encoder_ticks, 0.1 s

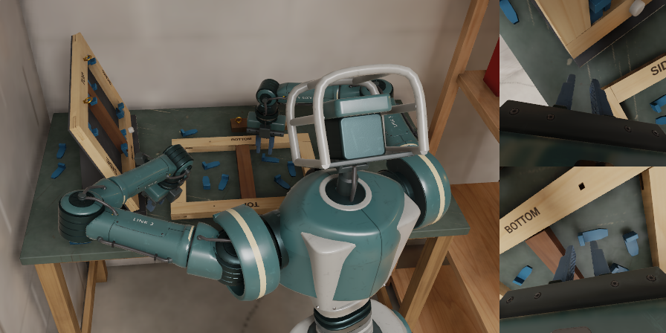R joints 94 24 -105 72 -82 78 83, 557 -133 47, 0 0 -100, -58 -81 0, 26. L joints 102 53 -110 120 -113 81 95, 459 254 74, 33 21 -92, 44 -90 -5, 26. Torso joints 383. Base. Camera -547 548 1149, 64 -37 -67, -47 -88 4
3119,2316,849,2864,1120,2937,2987,26,3203,2656,796,3408,766,2972,3129,26,383,0,0,2048

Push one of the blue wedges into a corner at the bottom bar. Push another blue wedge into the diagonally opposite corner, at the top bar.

3106,2311,844,2856,1111,2922,2988,26,3209,2753,791,3440,762,2998,3127,26,383,0,0,2048
